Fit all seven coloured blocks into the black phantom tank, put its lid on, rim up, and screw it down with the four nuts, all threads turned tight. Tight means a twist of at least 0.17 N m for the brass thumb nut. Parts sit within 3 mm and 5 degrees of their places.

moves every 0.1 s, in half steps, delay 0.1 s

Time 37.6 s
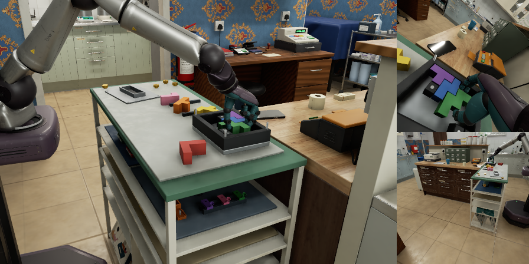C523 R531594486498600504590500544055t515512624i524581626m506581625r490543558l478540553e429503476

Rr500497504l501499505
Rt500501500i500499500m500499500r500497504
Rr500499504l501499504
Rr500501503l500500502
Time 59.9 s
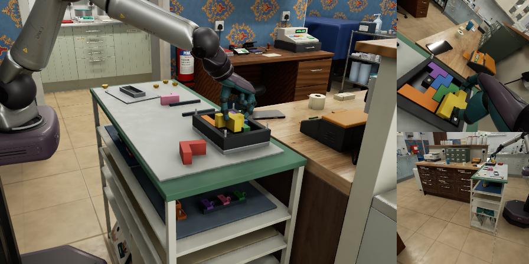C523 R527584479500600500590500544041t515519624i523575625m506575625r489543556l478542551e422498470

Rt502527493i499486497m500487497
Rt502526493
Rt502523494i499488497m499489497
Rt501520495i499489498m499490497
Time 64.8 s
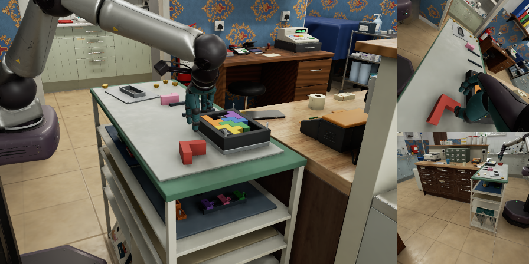C523 R497587462500600500482500598036t515521624i524572626m506572625r490540566l478539560e424507448

Rl500500499
hold
R496500502
hold
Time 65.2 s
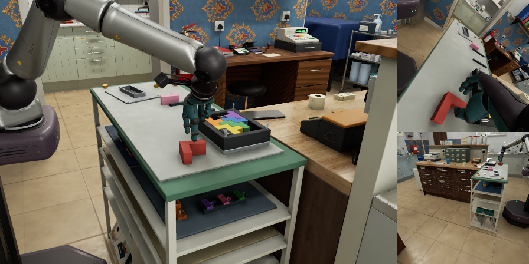C523 R496591461500600500480500598037t515521624i524573626m506572625r490540566l478539559e425507448

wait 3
R497512499
R497526499
R496538500501500502500
R498536501
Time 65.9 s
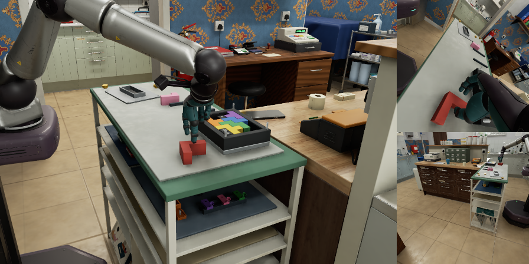C523 R496594461500600500480500598037t515521624i524573626m506572625r490540566l478539559e426509447

R498524501
hold
hold
Rt500507500i500493500m500494500
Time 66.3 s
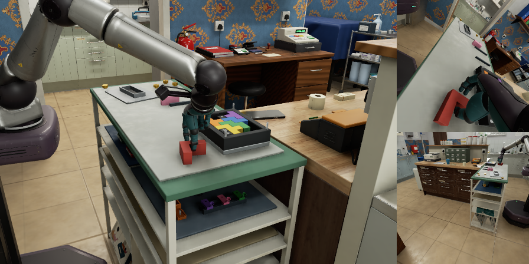C523 R496598462499600500480499598037t515521624i524573626m506572625r490540566l478539559e427510447

Rt500505500i500495500m500496500
Rt501513497i499493498m500494498r500500498l501500499
Rt500504500i500495500m500496500r500500499l501500500
Rt500503500m500496500
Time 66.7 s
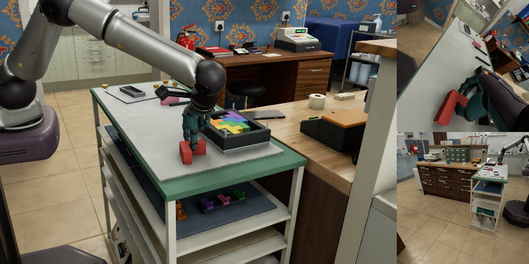C523 R496598462499600500480499598022t515529623i523566625m506567624r490540565l479539559e427510447

Rt500499500i500501500m500501500r500500501
Rt502518494i498493497m500493497r500500499l500500499
R497500499t504534485i497485494m499485493r500500497l500500497
Rt506540479i497480492m499480491
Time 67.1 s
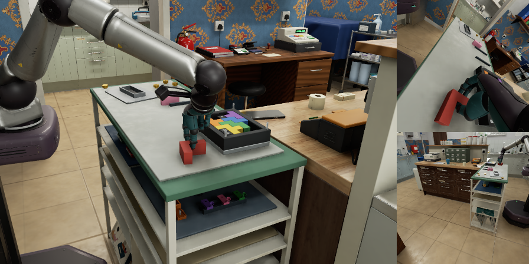C523 R496598461499600500480499598018t515532623i523565625m506565624r490540564l479539558e427510447

Rt505538480i498480492r500500497l501500497
Rt505539479i498477491m499479490r500500497l501501498
Rl501501498
Rr500500497l500500498
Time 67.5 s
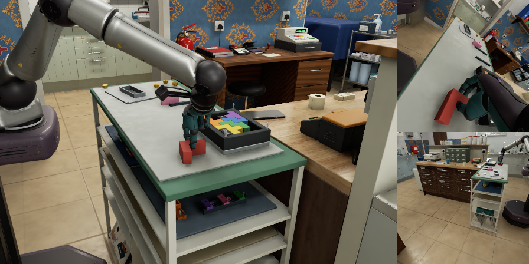C523 R496598461499600500480499598017t515533623i524564625m504564624r490540561l479540555e427510447

Rl500500498
R498492501r500501497l500500498
R498464501
R498430501
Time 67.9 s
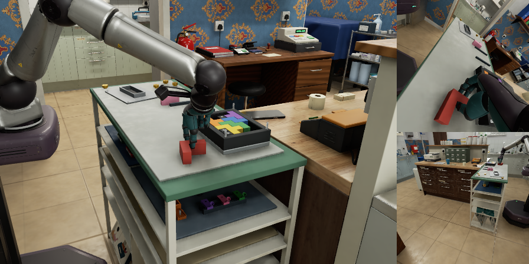C523 R496597462499600500480499598017t515532623i524564625m504564624r490541558l479540552e426509447

R500402500499504498500m501480491r500501499l500501499
R504392503500514500500
R516410509500538500500
R530436513500562500500t505540478r499501499l500501499
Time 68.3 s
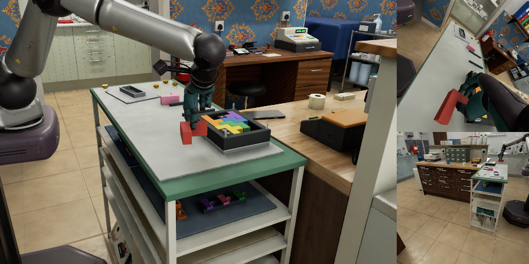C523 R497580462500600500489500599017t515532623i524564625m504564624r490541557l479541551e421504449

R539466517500582500500
R545484519500590500500
R545494519500592500500
R545498519500594500500
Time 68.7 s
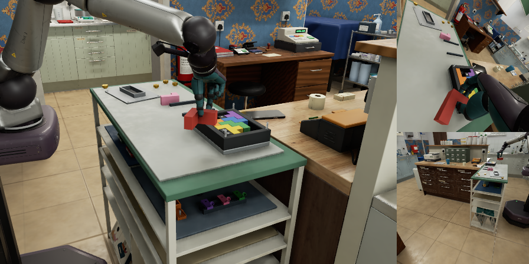C523 R505576465499600500539500592017t515532623i524564625m504564624r490542556l478542551e416498454

R545498519499594498500
R546498521499594498500
R546498521497594499500
R545498519497594499500
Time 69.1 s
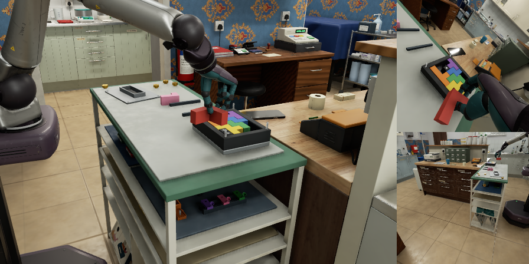C523 R513576468498600500583501556017t515532623i524564625m504564624r490542556l478542551e412493464

R546498518499596498500
R546498518498596496500
R546498521498594496500
R547496522497594499500
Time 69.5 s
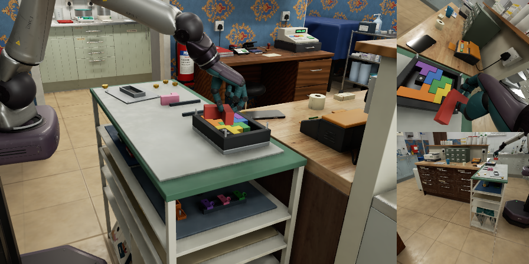C523 R522576471499600501600501502017t515532623i524564625m504564624r490542556l478542551e413492480

R548496521497594499500e540542640
R548496521496594497500t504540478r500501499e550562641
R547496520495594498500
R546496521495594498500
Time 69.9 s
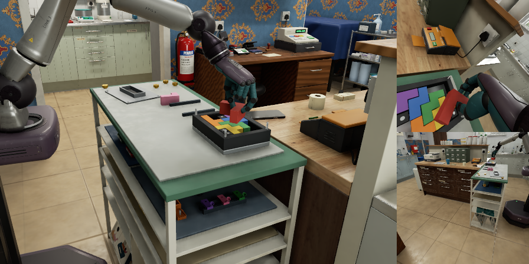C523 R530576475499600502585502448017t515532623i523564625m504564624r490543556l478542551e421501502

R545504519496590500500
R542518518497582499500
R529538511497560499500
R516552507498536501500
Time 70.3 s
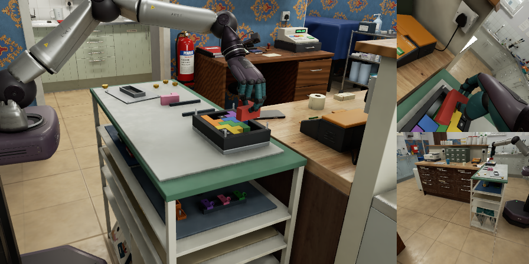C523 R538579478500600500550500413017t515532623i523564625m504564625r490543556l478542551e434517513

R503542501500516500500
hold
hold
hold
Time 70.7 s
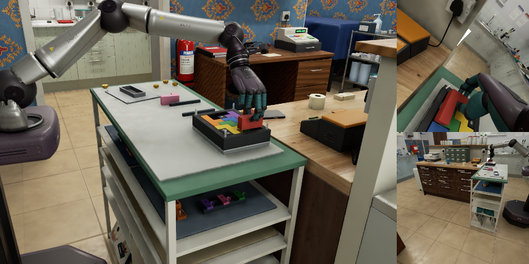C523 R538585478500600500544500410017t515532623i523564625m504564625r490543556l478542551e436521515

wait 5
R499500498499500498500
R499502498500500496500
R499506498
R500508500
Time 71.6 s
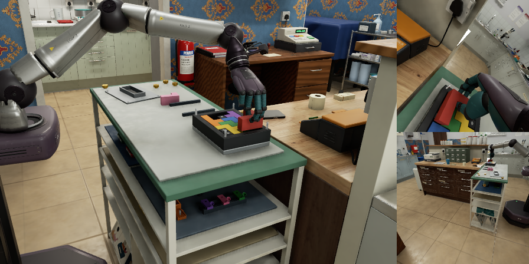C523 R539585478501600500544499410017t515532623i523564625m504564625r490543556l478542551e436521515

R500510500
R499510498
R497506499
Rt504540478
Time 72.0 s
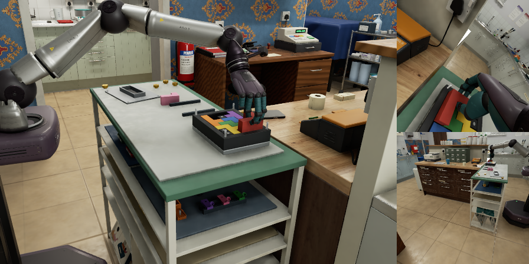C523 R539587478502600500544499410016t514532623i523564625m504564625r490543556l478542551e436522515

R499502498
hold
R499498498499498498500
hold
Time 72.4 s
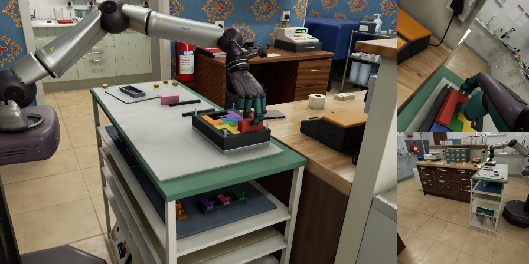C523 R539587478502600500544499410016t514532623i523564625m504564625r490543556l478542551e436522515

hold
R499498498500500500500
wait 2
R497506499501500497500
R497512499i497477490
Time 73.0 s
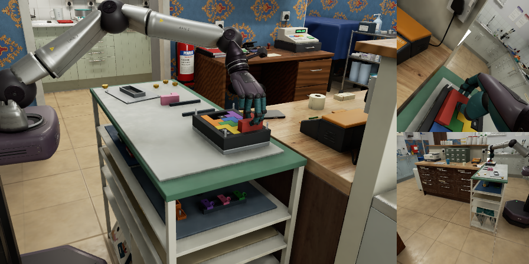C523 R539587478502600500544499410017t514532623i523564625m504564625r490543556l478542551e436522516

R497518499503500496500
R499520498t502531486i497482494m501484493
R499516498501500497500t500511496i498494498m501495498
R499508498t500499500i499501500m500501500
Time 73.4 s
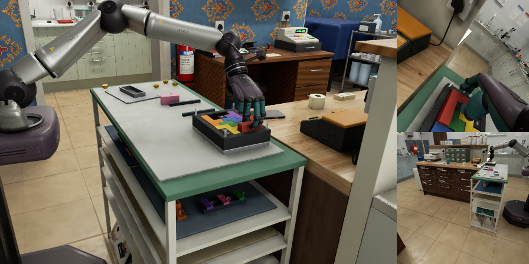C523 R538591478503600501544499410017t514532623i524564625m504564625r490543556l478542551e436522516

Rt500497500i500503500m499503500
Rt500496500i500505500m499505500
Rt501494500i500507500m500506500r500499504l500499504
Ri501503500m502503500l500499503
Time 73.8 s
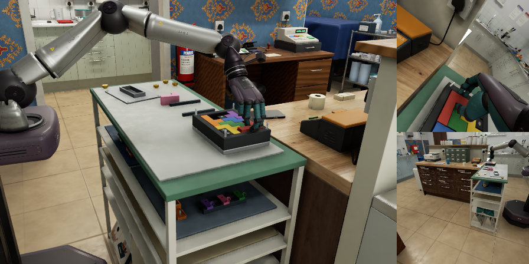C523 R539591478504600500544498410027t514527623i523569625m504569625r490542556l478541551e436522517

Rt501497501r500498507l501498506
Rm502499501r500499503l500500503
Rr500500502l500500503
Rr500500502l500500502
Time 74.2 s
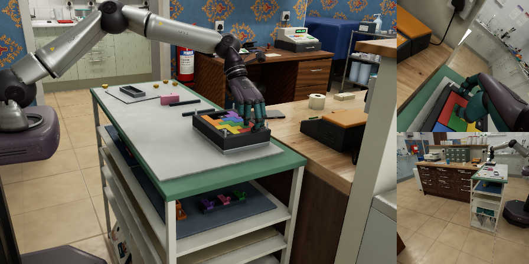C523 R539591478504600500544498410031t515524624i524570625m506570625r490541562l478540556e436522517

hold
Rr500500502
Rr500500502l501500501
R497494499
R495468503
R487440514t500497500i500503501m500503500l500499501
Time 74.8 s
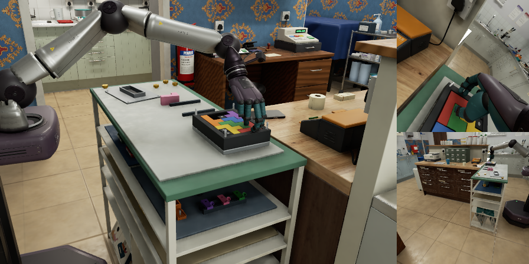C523 R538591478504600500544498410031t515524624i524570625m506570626r490541565l479540559e435522517

R465434544500502500500
R442452577501504502500
R424476603501504502500
R416490612501506502500
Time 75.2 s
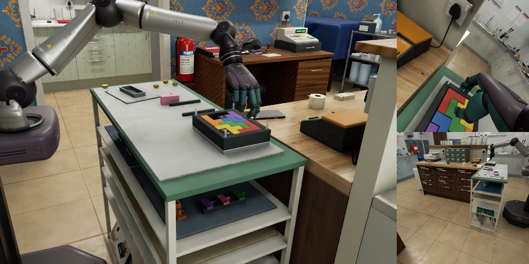C523 R532582487504600500543499410037t515521624i524573626m506572626r490541565l478539560e427516522

R410496615501506502500
R410498615499506503500
R410498615499506503500
R413498616
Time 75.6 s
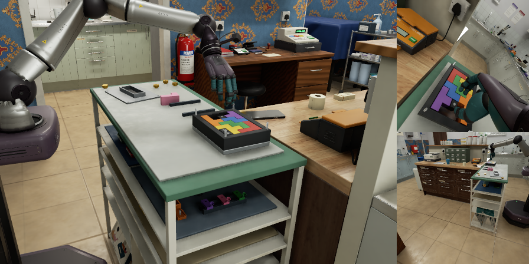C523 R517581508503600501540499408037t515521624i524573626m506572626r490541565l478539560e413512532

R412498614501506502500
R413500616502506504500
R413500616
R413498616499504503500
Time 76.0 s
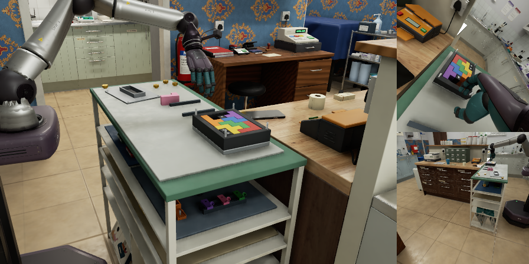C523 R502581529502600501536500407037t515521624i524573626m506572626r490541565l478539560e401511539

R410498615499506503500e445512537
R410498615e450516534
R412498614502506504500e456518531
R416500612502506504500
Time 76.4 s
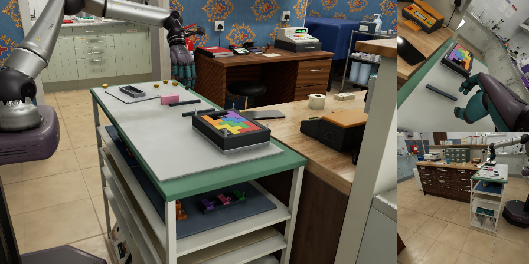C523 R486581550502600500534499406037t515521624i524573626m506572626r490541565l478539560e391513544

R426516598
R441534576
R463552545501502502500
R482556521
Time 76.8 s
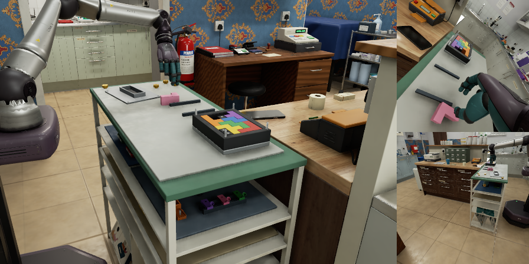C523 R474584567500600500531500405037t515521624i524573626m506572626r490541565l478539560e387517549

R492542507
R496520500500500500500
hold
hold
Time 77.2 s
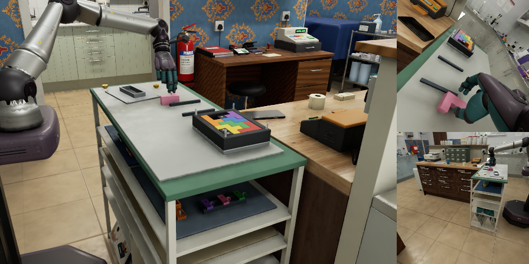C523 R473591569500600500531500405037t515521624i524573626m506572626r490541565l478539560e387519551

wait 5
R501498497
hold
hold
hold
R500514496
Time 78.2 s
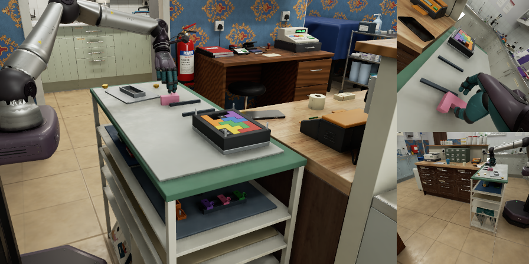C523 R473591569500600500531500405037t515521624i524573626m506572626r490541565l478539560e387519551

R502528495
R502538495
R502536495
R500526496
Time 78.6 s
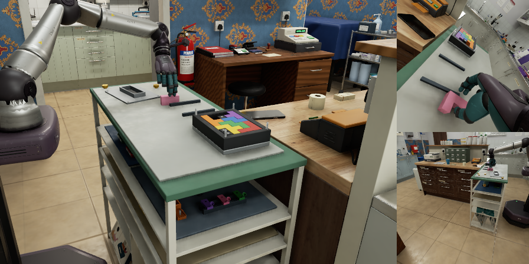C523 R473596568500600500531500405037t515521624i524573626m506572626r490541565l478539560e388521552

hold
R499502498
Rt500507500i500492500m500493500
Rt501505499i499496499m500497499
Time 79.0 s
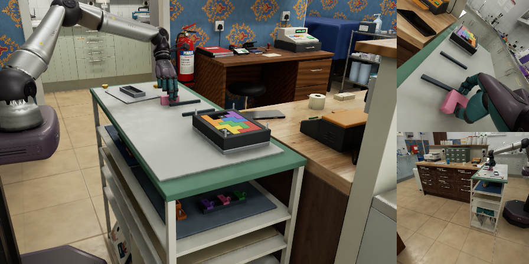C523 R473599568500600500531500405037t515521624i524572626m506572626r490541565l478539560e388522552

Rt502520495i498489497m500491497r500500499l501500498
Rt500504500i500494500m500495500r500500501l501500500
Rt500495501i501498501m500497501
Rt501507498i500497499m500497499r500499500
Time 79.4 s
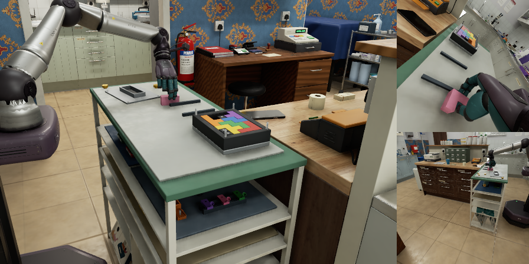C523 R474598568500600500531500405022t515528624i524564626m506565625r490541566l479539559e388522552

Rt503526490i498490495m499490494r500500497l500500498
Rt505541480i497482492m499483491
Ri497480492m499482491r500500497l501500497
Rt504538481i497478492m499480491r500500497l501501497
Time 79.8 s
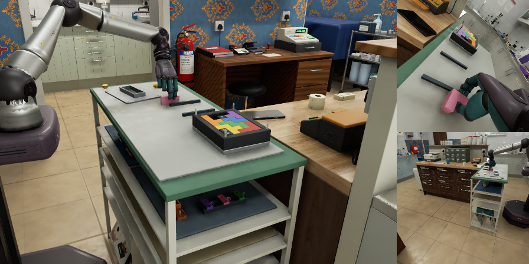C523 R474599568500600500531500405017t516532623i523564624m506564624r490540563l479539558e388522552

hold
Rt504538480r500500497l500500498
Rr500500497l500500498
hold
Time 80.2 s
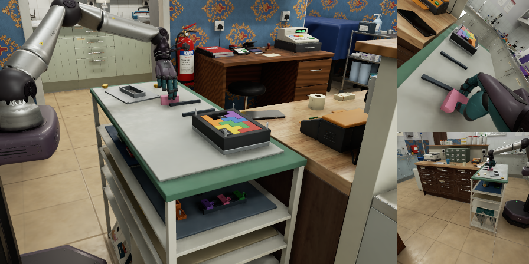C523 R474599568500600500531500405017t516532623i523563625m506563624r490540560l479539555e388522552

R499492498r500501497l500501498
R499462498
R498428496
R501398493500496500500r499501499l500501499
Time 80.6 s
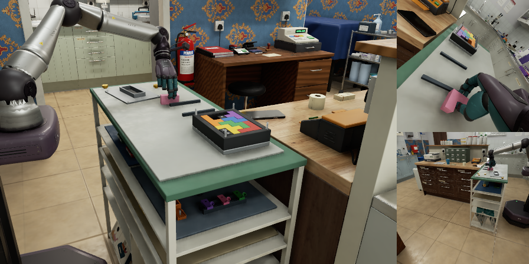C523 R474595568500600500531500405017t516532623i523563625m506563624r490541557l479540552e387520551

R505390488500486500500
R517410472500460500500
R530438454500434500500r500502499l500501499
R538468440500416500500
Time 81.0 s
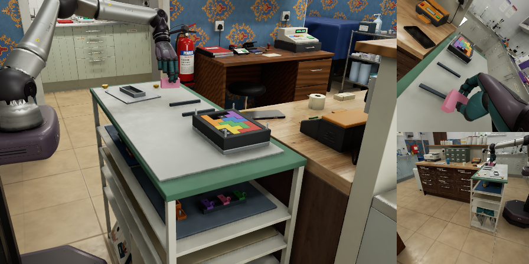C523 R475578566500600500544500410017t516532623i523563625m506563624r490542556l478541551e384510544

R541486437499408498500
R542496436499404498500
R542498436499402498500
R541500434499402498500
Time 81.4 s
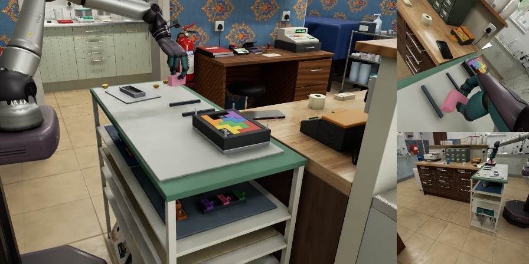C523 R483576555499600500585501447017t516532623i523563625m506563624r490543556l478542551e382496529

R541500434502404499500
R538500440502410499500
R535496444502418499500
R532496450501424497500
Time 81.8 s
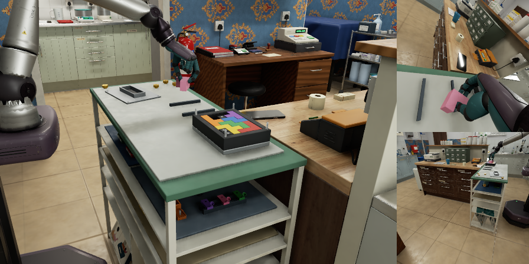C523 R490576544498600499600502501017t515532623i523563625m506563624r490543556l478542551e389488509

R532496450501428497500
R532496450502430499500
R534496449502428499500
R535496447504424498500
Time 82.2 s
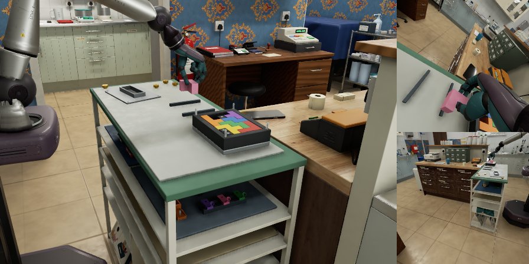C523 R496576536499600498590501543017t515532623i523563625m506563624r490543556l478542551e398486494

R538496445504418500500
R541496441504410500500t503539480
R543496437504406500500
R544498435504404500500e604560448
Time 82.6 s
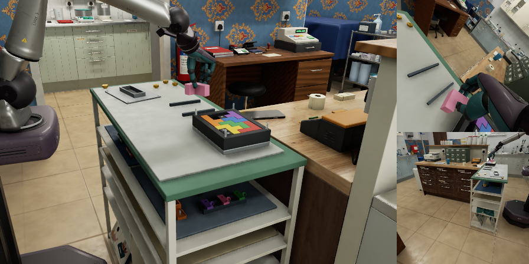C523 R502576527500600498558501582017t515532623i523563625m506563624r490543556l478542551e412491482

R544498435503402501500e610572455
R544500435503402501500e615588464
R544502435501404502500
R541510437501408502500
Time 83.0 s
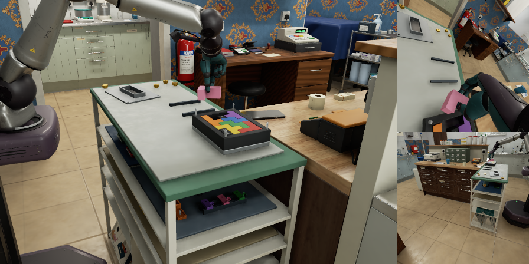C523 R510576516501600500502500600017t514532623i523563625m506563624r490543556l478542551e431505475

R534522445501420502500
R522544461501444502500
R511552478499468503500
R502540492
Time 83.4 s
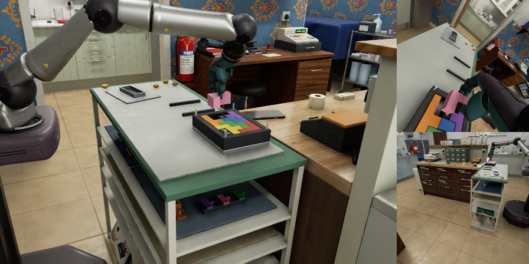C523 R516582507500600500458500591017t514532623i523563625m506563624r490543556l478542551e444521474

hold
hold
hold
hold
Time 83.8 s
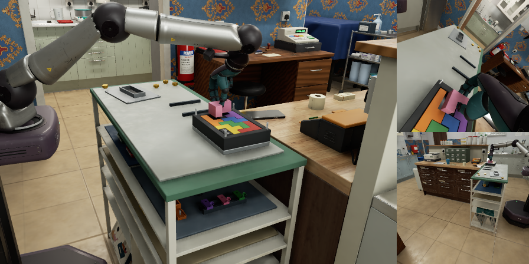C523 R516584507500600500456500590017t514532623i523563625m506563624r490543556l478542551e445522474

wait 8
R494502501501502502500
R492506502500504504500
R492510502
R494510501
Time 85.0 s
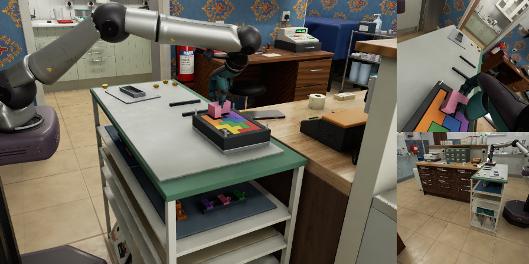C523 R516585507498600500458499591017t514532623i523563625m506563624r490543556l478542551e445522474

R496510500
R497510499
hold
hold
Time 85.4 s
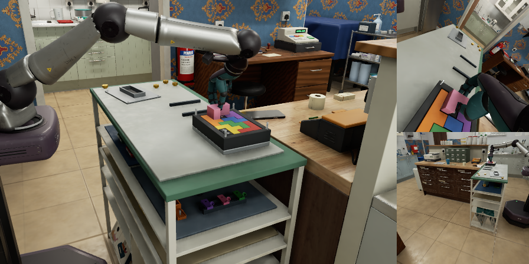C523 R515587507498600500458499591017t514532623i523563625m506563624r490543556l478542551e445523474

hold
hold
R497512499
R497526499502500499500t504530487i499484494m499485493
R497524499t501511497i500494498m500495498
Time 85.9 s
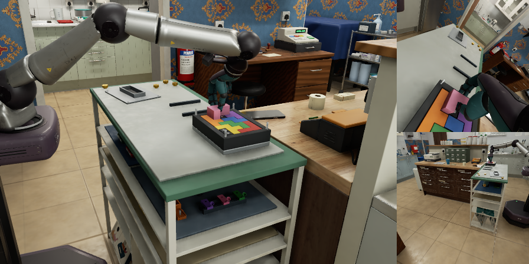C523 R515590507498600500458499591017t514532623i523563625m506563624r490543556l478542551e446523474

R497512499t500499500i500501500m500501500
Rt500497500i499503500m500503500
Rt500496499i499505500m500505500
Rt500494500i500506500m500506500r500498504l500498503
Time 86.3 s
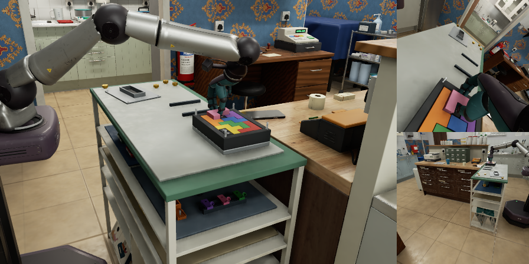C523 R515591507498600501458499591023t514528623i523566625m506567624r490543556l478542551e446523474

Rt500495501i501503501m500503501r500499503l500499503
Rt501498501r500498507l501498506
Rr500500504l501499502
Rr500499503l501498503
